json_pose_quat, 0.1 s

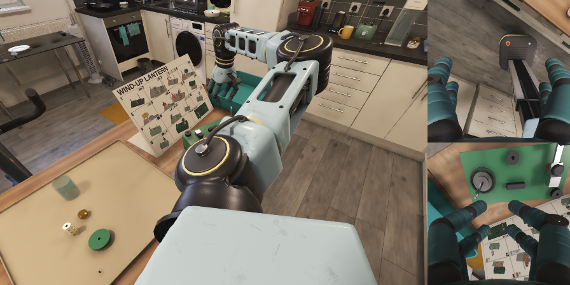R 110 -744 218, 5 -7 -100, 80 60 0, 26, tips 19 -22 130, 19 20 130, -19 18 130, -19 -19 130. L 328 225 345, 0 0 -100, 0 -100 0, 112, tips 19 66 131, 19 -66 131, -19 -66 131, -19 66 131. Base. Head -83 44. Camera 61 -84 623, 9 -71 -69, -99 -12 0
{"right": {"position": [0.110, -0.744, 0.218], "rotation": [0.035, 0.447, 0.894, -0.019], "gripper": 0.026, "thumb": [0.019, -0.022, 0.130], "index": [0.019, 0.020, 0.130], "middle": [-0.019, 0.018, 0.130], "ring": [-0.019, -0.019, 0.130]}, "left": {"position": [0.328, 0.225, 0.345], "rotation": [0.001, -1.000, 0.000, 0.000], "gripper": 0.112, "thumb": [0.019, 0.066, 0.131], "index": [0.019, -0.066, 0.131], "middle": [-0.019, -0.066, 0.131], "ring": [-0.019, 0.066, 0.131]}, "base": [0.000, 0.000, 0.000], "head": [-1.450, 0.767]}

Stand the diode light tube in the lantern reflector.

{"right": {"position": [0.165, -0.683, 0.229], "rotation": [0.034, 0.356, 0.934, -0.011], "gripper": 0.033, "thumb": [0.019, -0.025, 0.131], "index": [0.019, 0.025, 0.131], "middle": [-0.019, 0.024, 0.131], "ring": [-0.019, -0.025, 0.131]}, "left": {"position": [0.328, 0.226, 0.345], "rotation": [0.000, -1.000, 0.000, 0.000]}, "head": [-1.448, 0.766]}
